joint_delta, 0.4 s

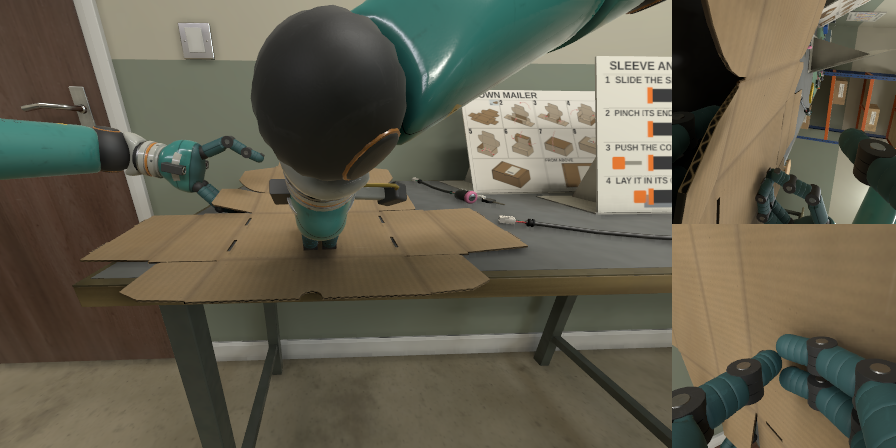R joints 117 36 -103 124 -154 94 124, 512 -3 828, 84 4 -55, -55 -2 -84, 0, tips 0 -10 145, 12 4 145, -12 4 145. L joints 78 49 -40 55 -39 72 -89, 641 118 865, 4 -97 -24, 0 -24 97, 72, tips 0 44 145, 12 -44 147, -12 -48 146. Torso joints 378. Base. Head -4 20. Camera 186 -6 942, 94 -6 -34, -7 -100 0

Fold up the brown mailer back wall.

R491493489489488497505522t500500500i500526506m500524506 L503501500499502502505484t500501500i500503499m500520498 B500500500
